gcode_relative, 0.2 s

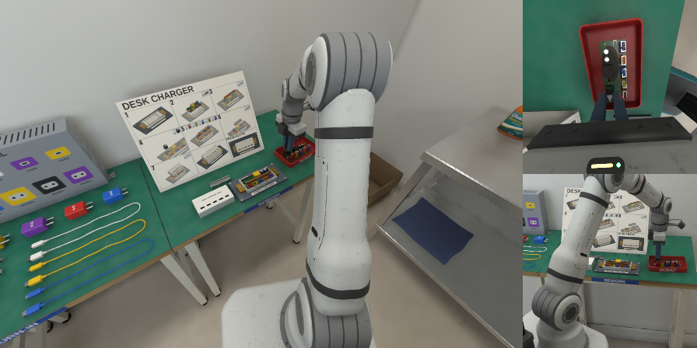R 611 -63 851, 1 0 -100, -90 -44 -1, 13. Camera 2 138 1390, 66 -11 -74, -16 -99 0

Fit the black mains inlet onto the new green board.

G91 G1 X-7.2 Y10.3 Z23.4 A0.0 B0.0 C0.0 S0.4
